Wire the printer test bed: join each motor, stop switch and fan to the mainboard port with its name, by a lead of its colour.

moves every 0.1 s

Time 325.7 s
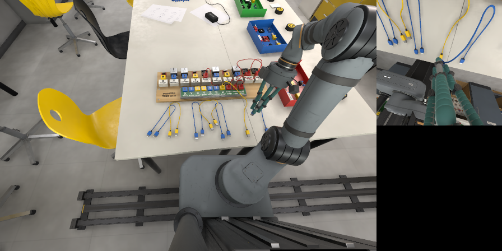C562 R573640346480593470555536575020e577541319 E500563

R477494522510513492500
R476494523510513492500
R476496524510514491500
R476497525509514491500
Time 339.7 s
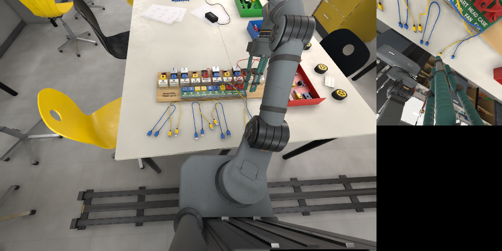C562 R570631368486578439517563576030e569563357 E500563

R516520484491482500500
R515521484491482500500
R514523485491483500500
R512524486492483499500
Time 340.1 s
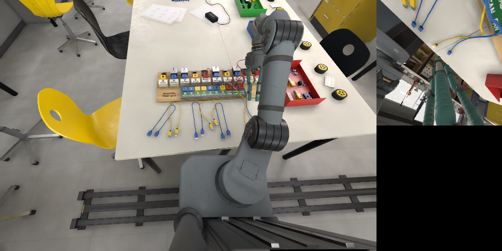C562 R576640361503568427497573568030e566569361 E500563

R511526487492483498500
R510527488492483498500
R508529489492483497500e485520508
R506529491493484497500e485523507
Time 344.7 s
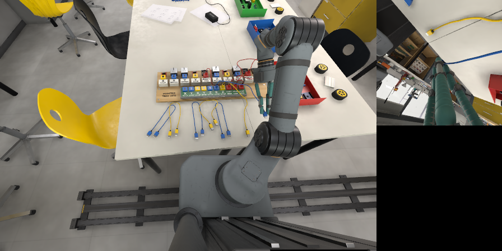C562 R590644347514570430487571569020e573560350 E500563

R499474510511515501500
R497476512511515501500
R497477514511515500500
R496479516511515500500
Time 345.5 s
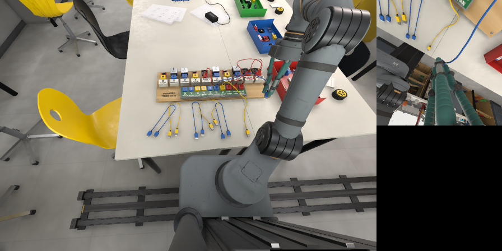C562 R586626360490590458524543587020e578549335 E500563

R491487524512514497500
R489489526511515496500
R488491528510515495500
R488493528510515494500
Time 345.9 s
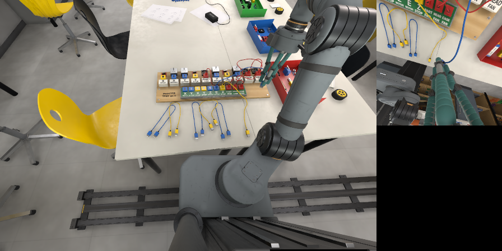C562 R582621370488596473543529585020e576547333 E500563

R488495529510515494500
R487498530510515493500
R486500531510516493500
R486502532510515492500
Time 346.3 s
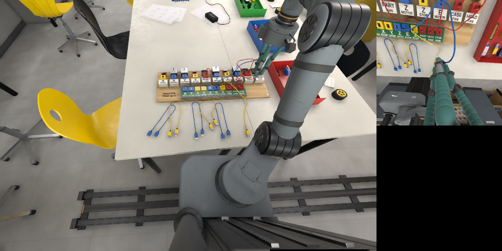C562 R576620384495599491566510574020e571545333 E500563

R486504532509515492500
R486507532508515491500
R487511531507515490500
R486513530507515490500
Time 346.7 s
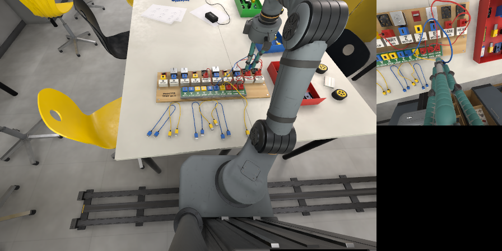C562 R571622396506600501579494560020e563547338 E500563

R487515530507515490500
R488518529506516490500
R490522527505515489500
R491525525505515489500
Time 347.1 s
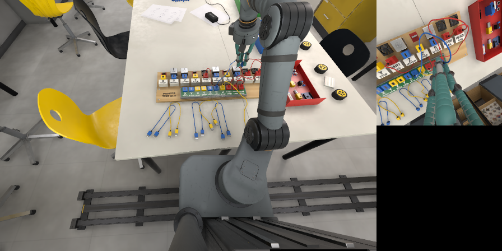C562 R566631410524597506589475537020e553552348 E500563

R492529523504515488500
R494531520503515488500
R497531517502514489500
R502529512502512491500
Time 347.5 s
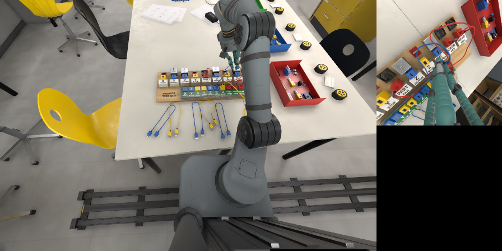C562 R563643419542591502590459516020e542564360 E500563

R509521508502508493500
R514512505501505496500
R513505502
R510502501
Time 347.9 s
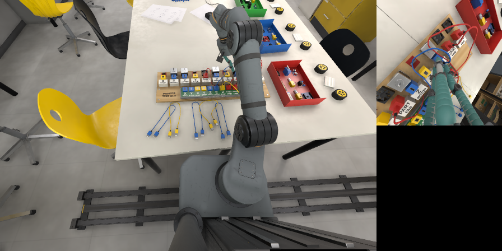C562 R567650422548588500588452508020e541571365 E500563

R506500500
hold
hold
hold
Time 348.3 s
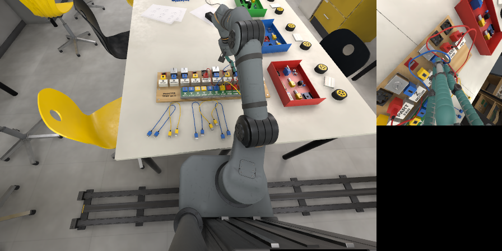C562 R569650422548588500588452508020e542570365 E500563

hold
hold
R499500500
hold
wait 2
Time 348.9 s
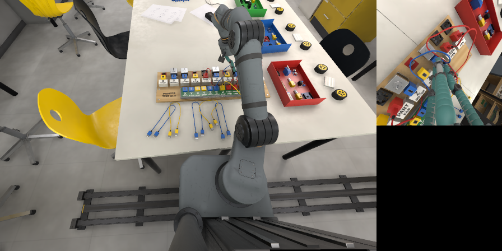C562 R569650422548588500588452508020e542570365 E500563

hold
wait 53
R500504500503502495500
R499508500505504492500
R499510501503502493500
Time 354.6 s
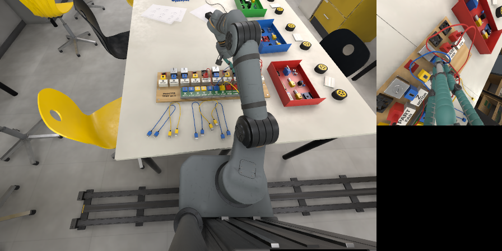C562 R568652422554584502584446503020e540571365 E500563

R500509500501501497500
R501508500
R501506500
hold
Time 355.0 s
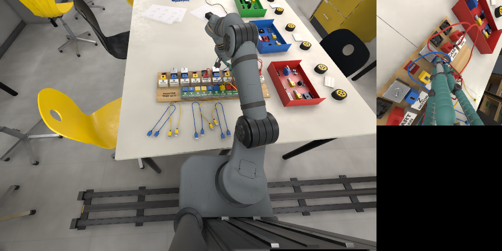C562 R569654422556583502583444502020e539573367 E500563

hold
R501503500
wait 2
R502506500e504505500
R502509500
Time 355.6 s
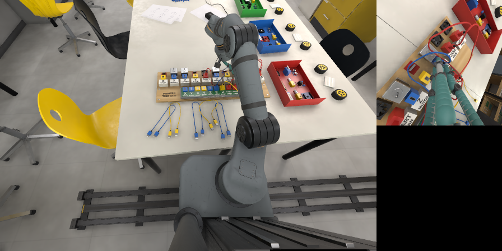C562 R569655422556583502583444502020e539574367 E500563

R502511500
R502511500
R502510499
R502510499
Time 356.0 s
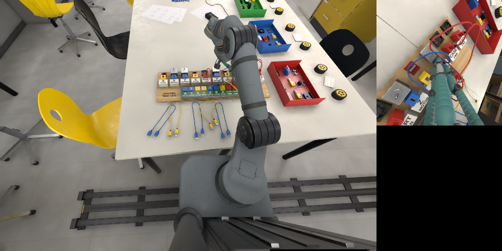C562 R569655423557582503582443502020e539575367 E500563

hold
R502509499
R501504499
R500500499
R500499499
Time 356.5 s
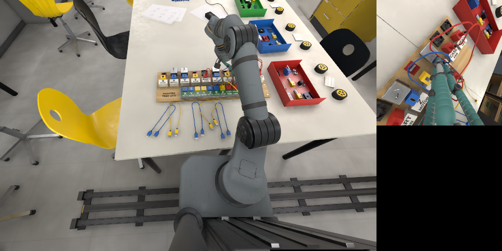C562 R568655422556583502583444502020e539574366 E500563

hold
hold
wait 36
R500499499500500500510
R500499499500500500505
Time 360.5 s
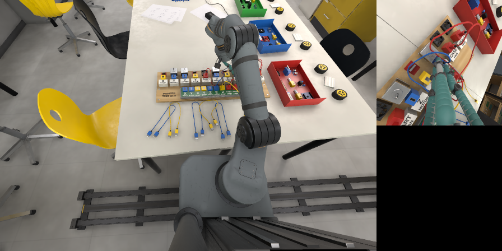C562 R569655422555583502583445502021e539574366 E500563

hold
hold
R499499500499500500503
R497495500
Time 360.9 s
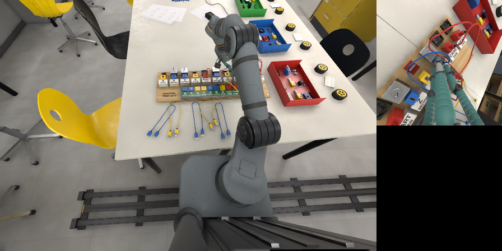C562 R569655422555583502583445502025e539574366 E500563

R494491500
R489483499500498502500
R485477497500496505500
R485473495499492508500
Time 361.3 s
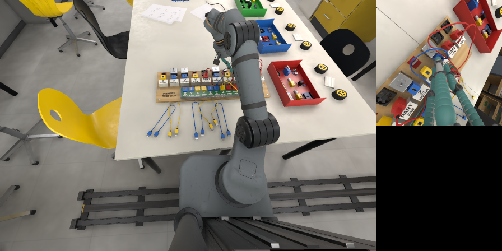C562 R564648421552585503585448505026e538569363 E500563

R487474492499489511500
R489475490498487513500
R491477486497486514500
R493480483496486514500
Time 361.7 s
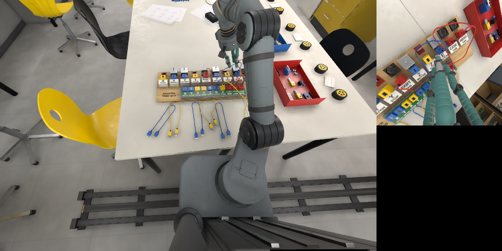C562 R559639418538592509590461520029e544557354 E500563

R495482481495487513500
R497484478494487513500
R498487476494486513500
R501489474493486513500
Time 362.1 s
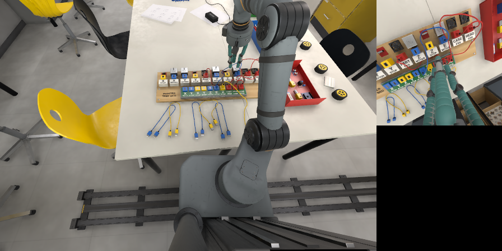C562 R557631407515599507589484544029e553550344 E500563

R503491473492487513500
R504494471492487512500
R505496470491486511500
R506497469490486511500
